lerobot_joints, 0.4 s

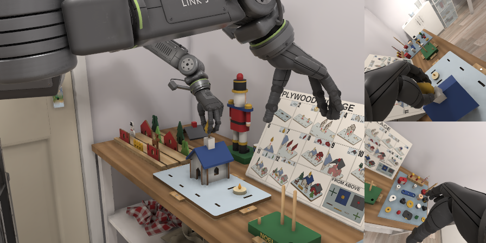R joints 66 84 -60 111 72 -63 29, 500 -401 1117, 0 0 -100, 100 0 0, 81, tips 13 -10 103, 18 89 104, 3 90 105, -11 90 102, -24 88 86. L joints 85 50 -113 96 109 -30 -40, 506 155 933, 1 -1 -100, -34 94 -2, 17, tips 12 -25 104, 21 -54 105, 5 -56 105, -8 -36 47, -18 -35 43. Torso joints 815. Base. Camera 203 -954 1280, 19 94 -27, 98 -21 -4
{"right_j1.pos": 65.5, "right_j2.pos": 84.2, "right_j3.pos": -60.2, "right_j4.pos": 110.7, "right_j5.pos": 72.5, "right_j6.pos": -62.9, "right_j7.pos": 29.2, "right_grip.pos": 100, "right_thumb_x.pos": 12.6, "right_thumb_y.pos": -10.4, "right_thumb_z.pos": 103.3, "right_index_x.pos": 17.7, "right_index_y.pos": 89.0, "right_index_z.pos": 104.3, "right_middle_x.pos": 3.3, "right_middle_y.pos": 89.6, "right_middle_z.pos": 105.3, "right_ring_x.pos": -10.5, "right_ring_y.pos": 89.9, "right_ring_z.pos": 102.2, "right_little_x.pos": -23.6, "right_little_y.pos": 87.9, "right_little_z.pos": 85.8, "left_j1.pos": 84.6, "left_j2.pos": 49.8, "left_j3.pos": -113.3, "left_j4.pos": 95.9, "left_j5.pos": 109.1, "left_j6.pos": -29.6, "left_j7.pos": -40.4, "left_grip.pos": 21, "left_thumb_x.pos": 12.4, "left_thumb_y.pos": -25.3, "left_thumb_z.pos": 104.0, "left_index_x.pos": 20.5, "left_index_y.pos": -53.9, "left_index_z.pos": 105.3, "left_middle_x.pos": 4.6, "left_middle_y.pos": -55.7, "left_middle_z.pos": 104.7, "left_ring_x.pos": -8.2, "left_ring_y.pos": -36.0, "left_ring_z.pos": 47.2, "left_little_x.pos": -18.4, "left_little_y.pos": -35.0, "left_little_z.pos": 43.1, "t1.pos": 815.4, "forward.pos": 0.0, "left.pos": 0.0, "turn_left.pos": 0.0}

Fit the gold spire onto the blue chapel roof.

{"right_j1.pos": 65.5, "right_j2.pos": 84.2, "right_j3.pos": -60.2, "right_j4.pos": 110.7, "right_j5.pos": 72.5, "right_j6.pos": -62.9, "right_j7.pos": 29.2, "right_grip.pos": 100, "right_thumb_x.pos": 12.5, "right_thumb_y.pos": -10.3, "right_thumb_z.pos": 103.3, "right_index_x.pos": 17.8, "right_index_y.pos": 89.0, "right_index_z.pos": 104.3, "right_middle_x.pos": 3.3, "right_middle_y.pos": 89.6, "right_middle_z.pos": 105.3, "right_ring_x.pos": -10.6, "right_ring_y.pos": 89.9, "right_ring_z.pos": 102.2, "right_little_x.pos": -23.7, "right_little_y.pos": 87.8, "right_little_z.pos": 85.8, "left_j1.pos": 81.9, "left_j2.pos": 49.6, "left_j3.pos": -111.2, "left_j4.pos": 93.8, "left_j5.pos": 112.3, "left_j6.pos": -30.4, "left_j7.pos": -44.3, "left_grip.pos": 2, "left_thumb_x.pos": 13.7, "left_thumb_y.pos": -38.1, "left_thumb_z.pos": 100.2, "left_index_x.pos": 19.1, "left_index_y.pos": -46.2, "left_index_z.pos": 103.1, "left_middle_x.pos": 4.6, "left_middle_y.pos": -49.8, "left_middle_z.pos": 102.8, "left_ring_x.pos": -8.2, "left_ring_y.pos": -35.7, "left_ring_z.pos": 47.4, "left_little_x.pos": -18.1, "left_little_y.pos": -35.1, "left_little_z.pos": 43.1, "t1.pos": 815.4, "forward.pos": 0.0, "left.pos": 0.0, "turn_left.pos": 0.0}
